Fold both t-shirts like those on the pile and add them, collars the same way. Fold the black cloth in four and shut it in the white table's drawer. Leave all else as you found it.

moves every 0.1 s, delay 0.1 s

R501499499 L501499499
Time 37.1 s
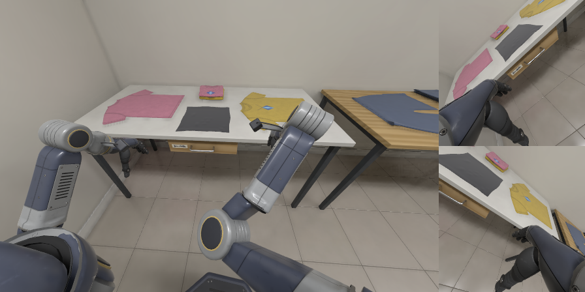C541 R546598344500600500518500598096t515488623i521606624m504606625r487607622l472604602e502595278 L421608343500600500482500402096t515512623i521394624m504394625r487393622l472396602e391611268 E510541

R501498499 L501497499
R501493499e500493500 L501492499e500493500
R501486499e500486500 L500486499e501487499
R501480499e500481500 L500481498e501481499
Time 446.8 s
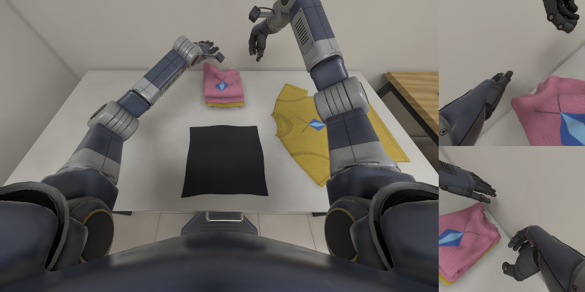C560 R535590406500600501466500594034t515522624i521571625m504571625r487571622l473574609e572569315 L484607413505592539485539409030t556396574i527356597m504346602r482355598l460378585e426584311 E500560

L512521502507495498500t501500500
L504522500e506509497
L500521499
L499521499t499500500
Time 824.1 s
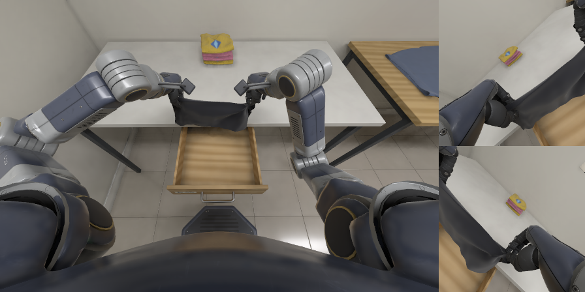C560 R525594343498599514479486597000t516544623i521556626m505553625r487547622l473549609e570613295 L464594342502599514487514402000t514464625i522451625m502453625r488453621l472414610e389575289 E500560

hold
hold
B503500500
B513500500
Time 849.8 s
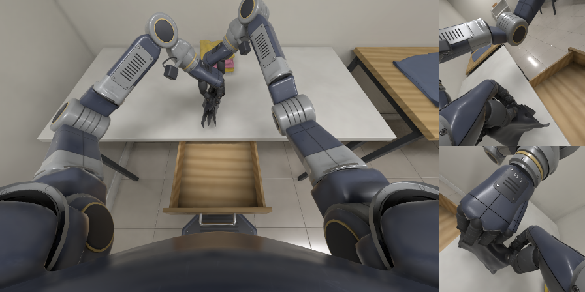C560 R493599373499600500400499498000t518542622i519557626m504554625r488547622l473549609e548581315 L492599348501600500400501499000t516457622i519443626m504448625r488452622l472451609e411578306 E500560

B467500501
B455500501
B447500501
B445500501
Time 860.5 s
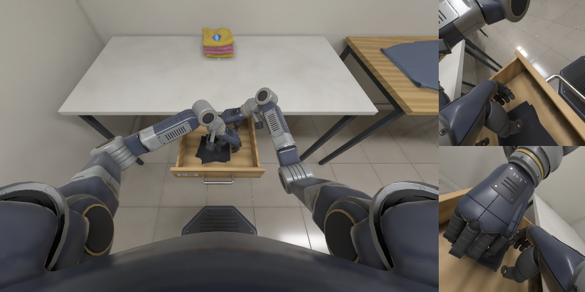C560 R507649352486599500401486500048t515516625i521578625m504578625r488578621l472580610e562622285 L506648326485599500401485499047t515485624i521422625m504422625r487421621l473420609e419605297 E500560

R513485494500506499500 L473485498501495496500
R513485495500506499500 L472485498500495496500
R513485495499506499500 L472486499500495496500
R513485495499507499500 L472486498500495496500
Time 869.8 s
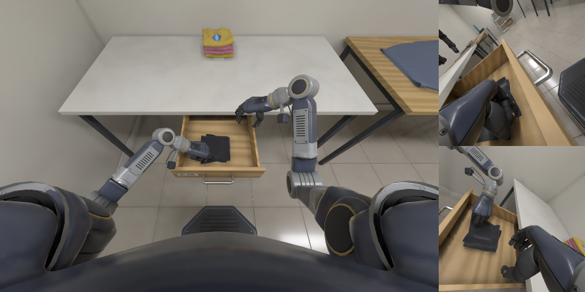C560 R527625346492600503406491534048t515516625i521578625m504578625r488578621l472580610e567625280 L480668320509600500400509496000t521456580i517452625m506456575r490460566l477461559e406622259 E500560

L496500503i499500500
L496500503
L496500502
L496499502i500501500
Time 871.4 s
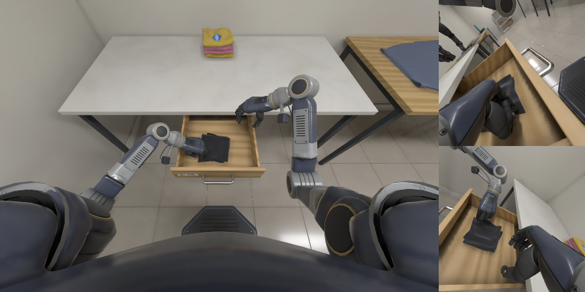C560 R527625345492600503406491534048t515516625i521578625m504578625r488578621l472580610e568625280 L475664324509600500400509496000t521456580i517452624m506456575r490460566l477461559e404621261 E500560

L500487499
L498483499500498500500
L494479499500496499500
L493477499500496499500
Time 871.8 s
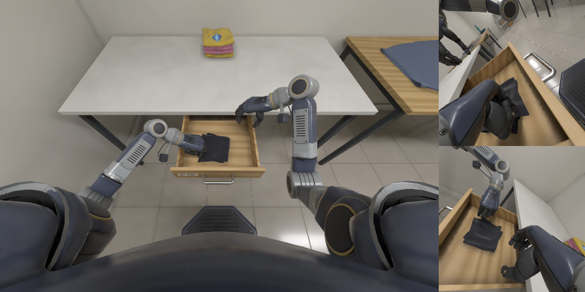C560 R527625345492600503406491534048t515516625i521578625m504578625r488578621l472580610e567625280 L474658324509600500401509495000t521456580i517452624m506456575r490460566l477461559e403619261 E500560

L493477500500496499500
L493478499500495499500e493495498
L493478499500495498500e492494498
L493477499500496498500
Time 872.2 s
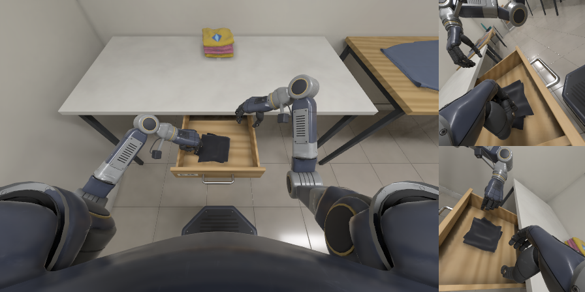C560 R527625345492600503406491534048t515516625i521578625m504578625r488578621l472580610e568624280 L471649324511599501401511488000t521456580i517452624m506456575r490460566l477461559e400618260 E500560

L493477499500496499500
L493477499500495499500
L494479499500496499500
L497487499500498499500
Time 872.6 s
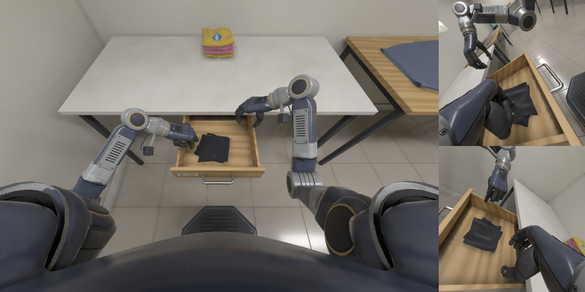C560 R527625345492600503406491534048t515516625i521578625m504578625r488578621l472580610e568625280 L468637324513599502403514480000t521456580i517452624m506456575r490460566l477461559e397615259 E500560

L499496499500499500500
hold
hold
Li500499500
Lt500499508i499491503
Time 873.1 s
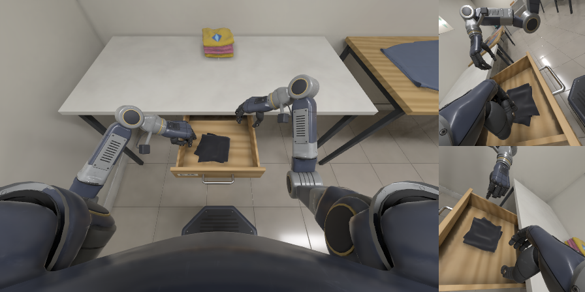C560 R527625345492600503406491534048t515516625i521578625m504578625r488578621l472580610e568624280 L467635324513599502403514479000t521456580i517452624m506456575r490460566l477461559e397615259 E500560

Lt498508529i497472504
Lt496532542i498457502l501500500
Lt495551533i499456497
Lt497545515i501468495l501500500
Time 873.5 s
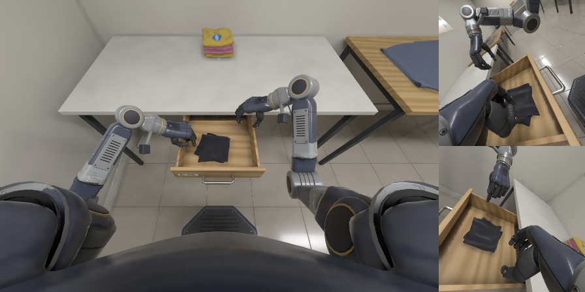C560 R527625345492600503406491534048t515516625i521578625m504578625r488578621l472580610e568624280 L467635324513599502403514479008t519464609i515426629m506456575r490460566l478461559e397615259 E500560

Lt499528500l501500500
hold
Li500499500
hold
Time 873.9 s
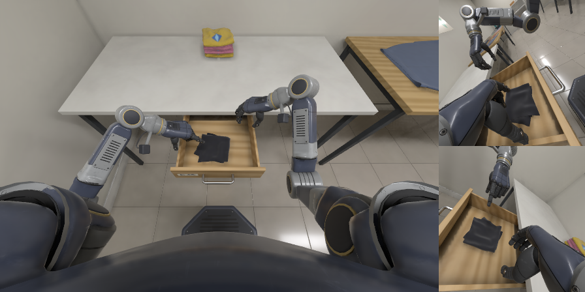C560 R527625345492600503406491534048t515516625i521578625m504578625r488578621l472580610e568624280 L467635324513599502403514479070t516510623i516394624m506456575r490460566l479461559e397615259 E500560

hold
L502500500501493501500t499491501i499504501
L504500501501485501500t499483502i499511502
L505500501501483501500t500484501i500512501
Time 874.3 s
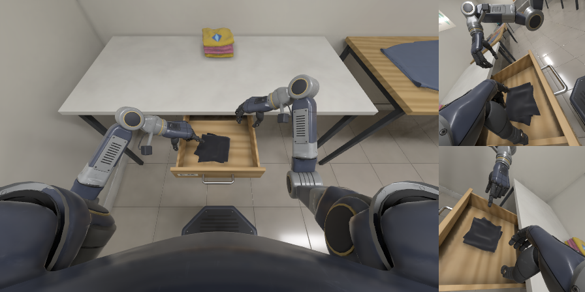C560 R527625345492600503406491534048t515516625i521578625m504578625r488578621l472580610e568624280 L468636324512599504405513472064t515507624i515398625m506456575r490460566l479461559e397616258 E500560

L505500501500483502500t500488500i500508499
L505501501500483502500t500489500
L505501501501483502500t500487500i500508499e507507493
L505501501501483502500t500489500i500513500e508507494
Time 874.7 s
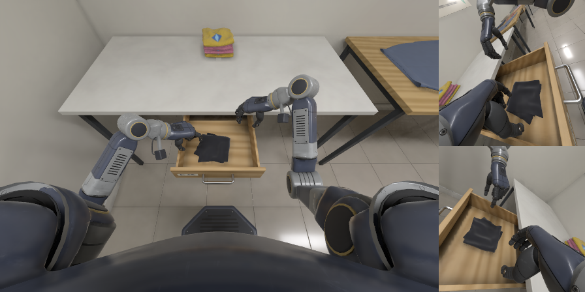C560 R527625345492600503406491534048t515516625i521578625m504578625r488578621l472580610e568624280 L469636325508599507415511448041t515489625i515410625m506456575r490460566l479461559e401620254 E500560

L504500501501483502500t500497500i500513501e511508495
L505500501501483502500t500499500i500506500e513510497
L505501501501483502500t500499500i500505500e514510499
L505501501501483502500t500498500
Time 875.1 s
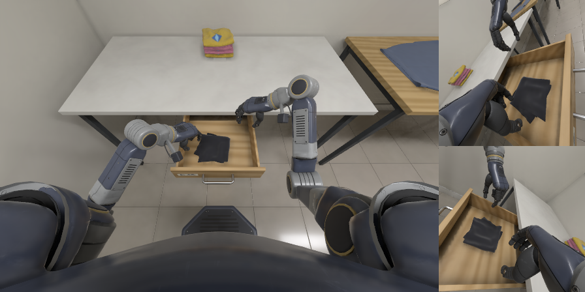C560 R527625345492600503406491534048t515516625i521578625m504578625r488578621l472580610e567624280 L471637326504599510431510428028t515483625i515423626m506456574r490460566l479461559e405623251 E500560

L505500501501483502500i500504500
L504501501501483502500t501488498i501513498m500500498r500500498l500500498
L504501501501483501500t500496499i500504499m500500499r500500499l501500500
L503502500500482501500t500501500i500497500m500500501l500500501
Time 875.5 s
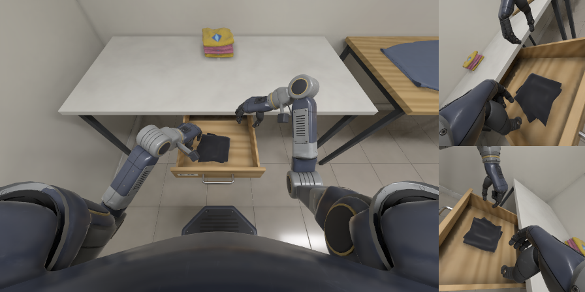C560 R527625345492600503406491534048t515516625i521578625m504578625r488578621l472580610e567624280 L473637327498599511452509413016t515476624i516432625m506456573r490460565l479461559e413628251 E500560

L501504500499483502500i499493501m500500501r500500501l500500501
L500505500498483502500
L500505499498483502500
L500504499499483502500
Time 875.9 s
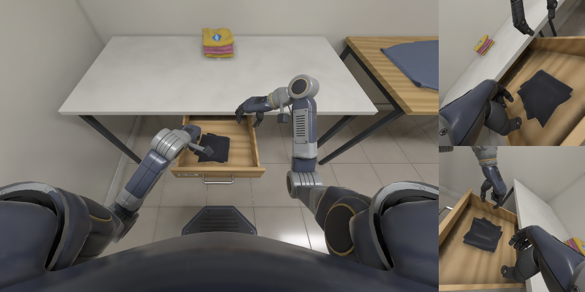C560 R527625345492600503406491534048t515516625i521578625m504578625r488578621l472580610e567624280 L473639327494600508477506403023t515479624i515427625m506456574r490460566l478461560e421631253 E500560

L499504500499483502500
L500505500499483501500
L500505499499483501500
L500505499498484502500
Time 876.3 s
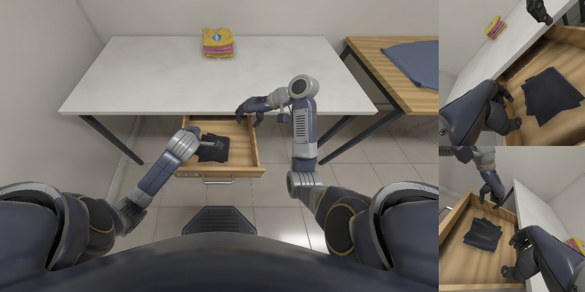C560 R527625345492600503406491534048t515516625i521578625m504578625r488578621l472580610e567624280 L473641328490599504503504400023t515480624i515426625m506456574r490460566l478461560e426632257 E500560

L499504500498484502500
L499504500498483502500
L500504500499483501500
L500504500499483501500e506495519
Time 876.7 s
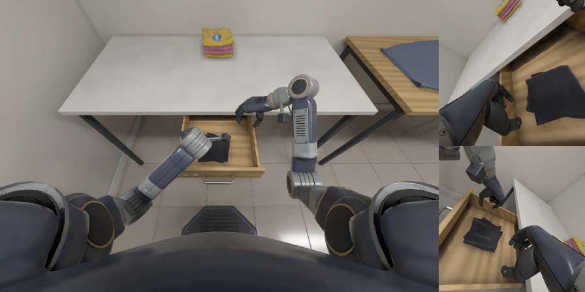C560 R527625345492600503406491534048t515516625i521578625m504578625r488578621l472580610e567624280 L473643327488599498532502405023t515480624i515426625m506456574r490460566l478461560e430631266 E500560

L499505499499484502500
L500510499499491501500
L500515499499497500500
L499517499
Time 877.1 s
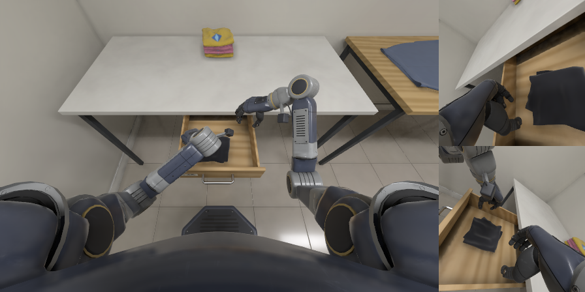C560 R527625345492600503406491534048t515516625i521578625m504578625r488578621l472580610e567624280 L473647327487599494546501411023t515480624i515426625m506456574r490460566l478461560e431630269 E500560

L499517499
L499517499
L499517500
L499517500
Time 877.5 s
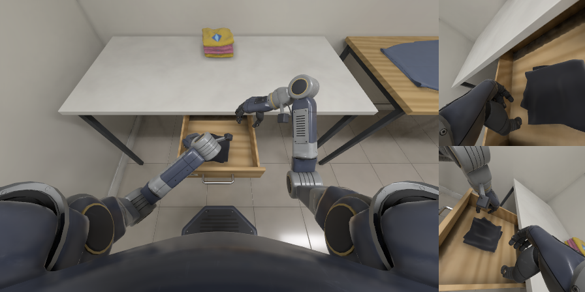C560 R527625345492600503406491534048t515516625i521578625m504578625r488578621l472580610e567624280 L472655327487599494546501411023t515480624i515426625m506456574r490460566l478461560e432632264 E500560

L500517499
L499516499e499502491
L499515499
L500509499
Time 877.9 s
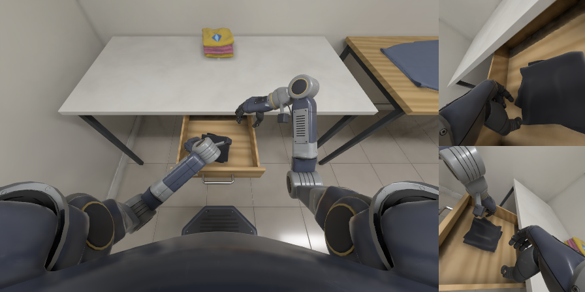C560 R527625345492600503406491534048t515516625i521578625m504578625r488578621l472580610e567624280 L472663328487599494546501411023t515480624i515426625m506456574r490460566l478461560e433633258 E500560

L500503499
hold
hold
L500501499
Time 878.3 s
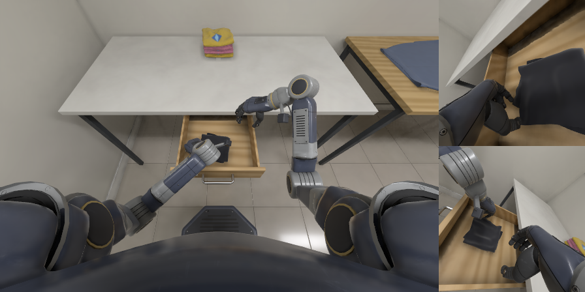C560 R527625345492600503406491534048t515516625i521578625m504578625r488578621l472580610e567624280 L472664328487599494546501411023t515480624i515426625m506456574r490460566l478461560e433633257 E500560

L500503499501500500500
L499505499
L499505499
L500505499501500500500
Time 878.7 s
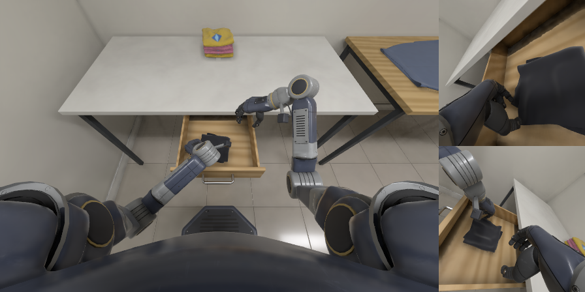C560 R527625345492600503406491534048t515516625i521578625m504578625r488578621l472580610e567624280 L472666327487599495546501411023t515480624i515426625m506456574r490460566l478461560e433634256 E500560

L500504499
L499502500
L499500500
hold
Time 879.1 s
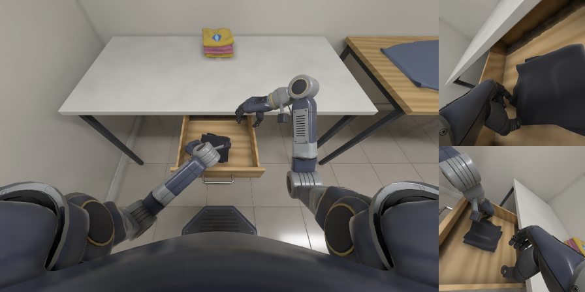C560 R527625345492600503406491534048t515516625i521578625m504578625r488578621l472580610e567624280 L472667328487599495546502411023t515480624i515426625m506456574r490460566l478461560e434634254 E500560

hold
L500500499
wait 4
L499501499
hold
hold
Lt500495500i500504500
Li500510500
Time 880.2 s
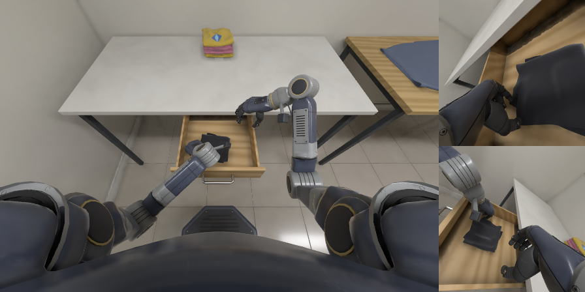C560 R527625346492600503406491534048t515516625i521578625m504578625r488578621l472580610e567625280 L472667328487599495546502411023t515480624i515426625m506456574r490460566l478461560e434634254 E500560

L500500499t500494500i500507500
Lt500495500i500505500
Lt500495500i500503500
hold
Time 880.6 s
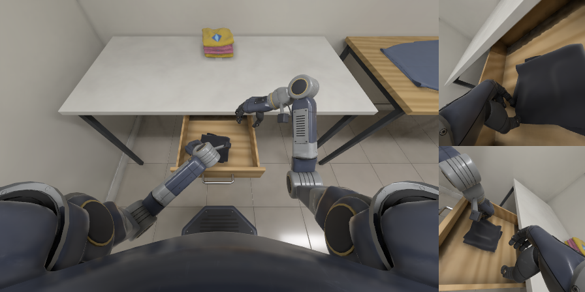C560 R527625346492600503406491534048t515516625i521578625m504578625r488578621l472580610e567624280 L472667328487599495546502411015t515475624i515434625m506456574r490460566l478461560e434634254 E500560

Lt500499500
Lt501487497i502513496m500500499r500500499l500500499
Lt502476492i504523491m500500497r500500497l501500497
Lt503477492i504521491
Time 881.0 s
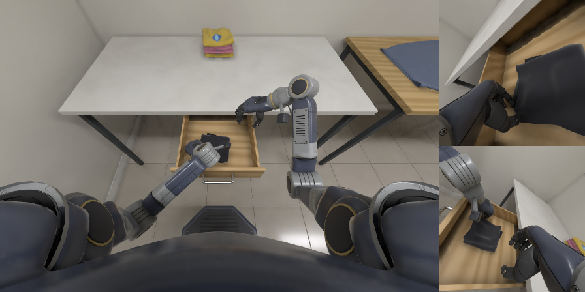C560 R527625346492600503406491534048t515516625i521578625m504578625r488578621l472580610e567624280 L472667328487599495546502411008t515471624i516439625m506456574r490460566l478461559e434634254 E500560

L499500499t501491497i501508498m500500497r500500497l501499497
L499501499t499500500i499500501m500500497r500500497l501499497
L500501499t499503501i498496502m500500497
L500501499m500500497r500499497l500500498
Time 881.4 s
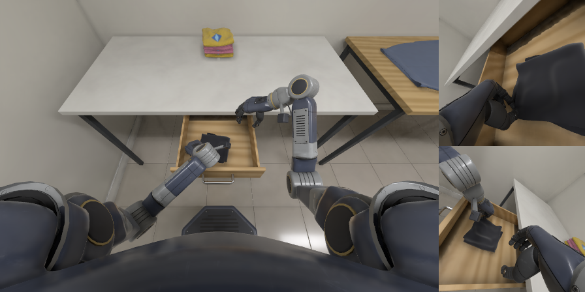C560 R527625345492600503406491534048t515516625i521578625m504578625r488578621l472580610e567624280 L472668327487599495546502411000t516462622i517449623m506456570r490460562l479460556e434634254 E500560

Ll499499499
Lr500498499
Lt500502501r500499501l500500501
Lt500503501i500497501m500500501
Lm500500502r500501502l501501502
Lt500504501m500500503r500501502l501501502
L500499499t500502501m500500503r500501503l500501502
L500497499t500497499i500503499m500500501r500500501l500500501
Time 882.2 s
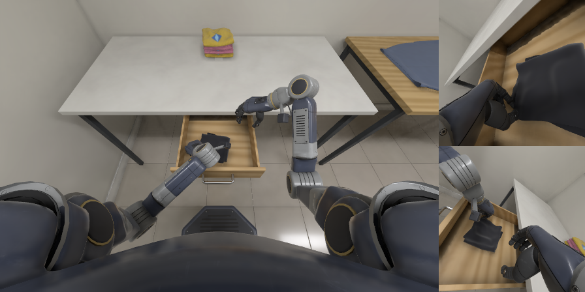C560 R527625346492600503406491534048t515516625i521578625m504578625r488578621l472580610e567624280 L472668328487599496546502411000t515464623i517445624m506456569r490459561l479460556e434634254 E500560

L499494499t501490497i501510497m500500498r499499498l500499499
L499491499m500500497r500500497l501499498
L500490500t500498500i500502500m500500497r500500497l501499498
L500490500t500499500i500499500m500500497r500499497l500499498
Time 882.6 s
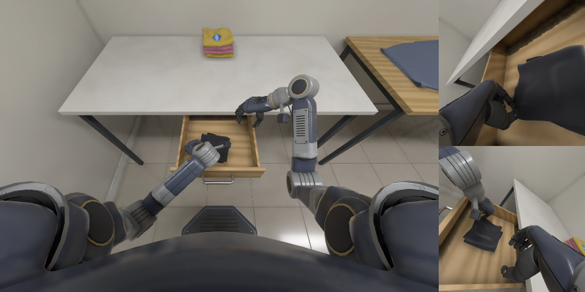C560 R527625345492600503406491534048t515516625i521578625m504578625r488578621l472580610e567624280 L472665327487599495546502411000t516462622i517448623m507456569r490459561l479460555e434634254 E500560

L500491499t500500501i500499501
L500494499m500500499r500499500
Lm500500501l500501501
Lt500499500i500501500
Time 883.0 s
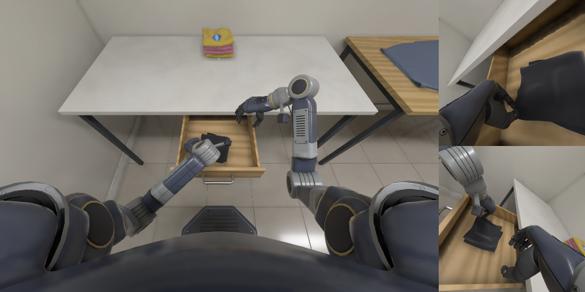C560 R527625345492600503406491534048t515516625i521578625m504578625r488578621l472580610e567624280 L472662327487599495546502411000t515463623i517447624m507456566r490458558l478459553e433634257 E500560

Lm500500502r500501501
Lm500500502r500501502l501500501
Lt500501500i500499500m500500503r500501502l501500502
L499500499r500500502
Lm500500502r500500502l500501502
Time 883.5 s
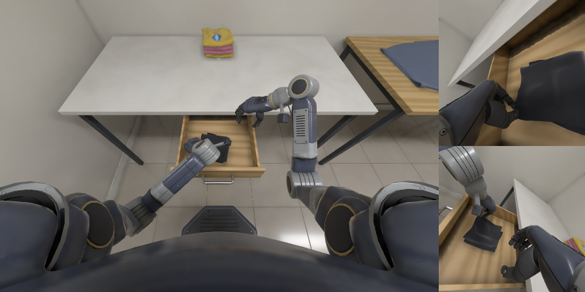C560 R527625345492600503406491534048t515516625i521578625m504578625r488578621l472580610e567624280 L472662328487599495546502411000t515463624i517446625m507456569r490459561l479460556e433634257 E500560

Lm500500502r500500502
Lt500503501i499494501m500500504r500501503l500501503
Ll500500502
Ll500500502
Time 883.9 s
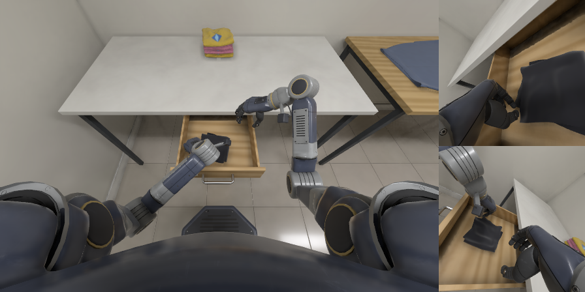C560 R527625345492600503406491534048t515516625i521578625m504578625r488578621l472580610e567624280 L472662328487599495546502411000t515465624i516443625m507456573r491460564l479461558e433634257 E500560

Lr500500501
hold
L500493499500501500500
L500487499501502500500
L500490499
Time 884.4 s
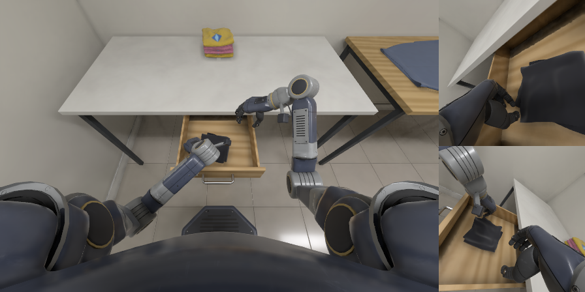C560 R527625345492600503406491534048t515516625i521578625m504578625r488578621l472580610e567624280 L472661327487599495545502411003t515466625i516440626m507456574r491460566l479461560e433634257 E500560

L499497499
hold
L500498499t500496500i500504500
L500490498500504499500t500494500i501505500
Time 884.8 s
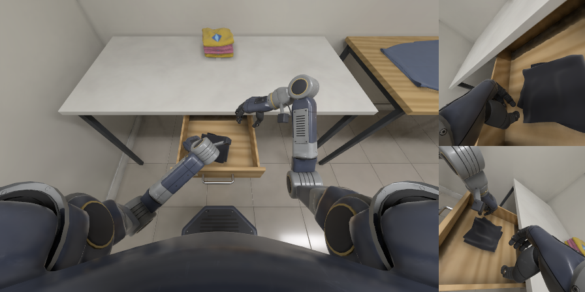C560 R527625345492600503406491534048t515516625i521578625m504578625r488578621l472580610e567624280 L472658327487599496544503410002t515466625i516441626m507456574r491460566l479461560e433633257 E500560

L500480497501508498500t500494500i501506500
L500476496501509498500t500494500i501506500
L500475496501509498500t500496499i500504499
L500475496501509498500t501485494i502515494m500500498r499500499l500500498
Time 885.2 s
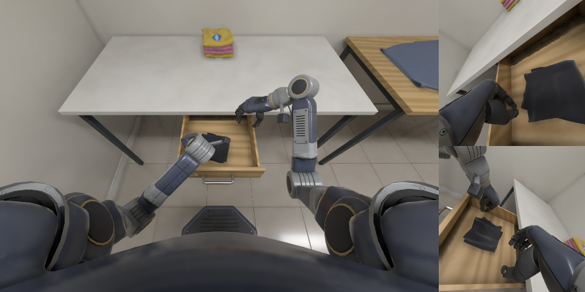C560 R527625345492600503406491534048t515516625i521578625m504578625r488578621l472580610e567624280 L472649326489599499532503405000t515459625i517447626m507456574r491460566l479461560e432633256 E500560

L500475496501509499500t503474488i505526487m500500497r500500497l501500497
L500475496501509499500t502479491i504521491m500500497r500500497e492496511
L501477495501509498500t501489496i502511496m500500497r500500497l501499497e492496511
L504486487500509498500t501498499i501502499m500500497r500500497
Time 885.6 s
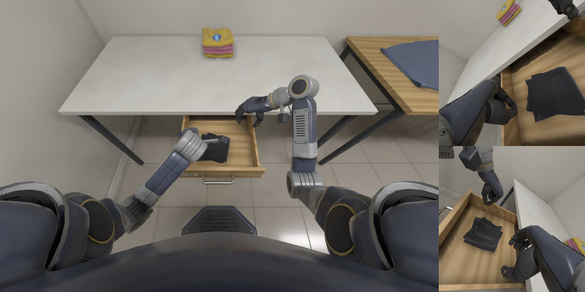C560 R527625345492600503406491534048t515516625i521578625m504578625r488578621l472580610e567624280 L472639325491600502521504402000t514457624i517449625m507456571r490460563l479461557e430633259 E500560

L507496477499509498500m500500497r500500497l500500498
L509501474499509499500m500500497r500499498l500500498
L509501476500508499500l500499499e512505468
L508500478500507499500l500499500e498501481
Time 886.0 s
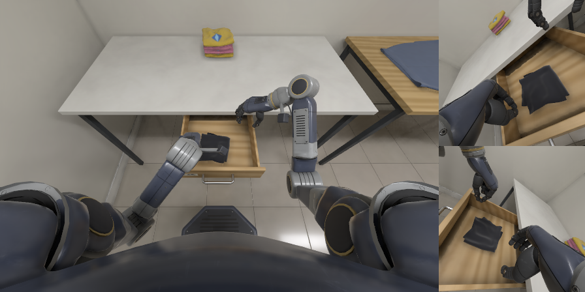C560 R527625346492600503406491534048t515516625i521578625m504578625r488578621l472580610e567624281 L476637315494600502506503400000t515459624i517447625m507456567r490459560l479460554e433635248 E500560

L509500476500508499500i500503499m500500501e478495499
L509502472499510499500r499499501e466491510
L509503470498510499500t500497498e467489512
L510502470498510498500e472488514
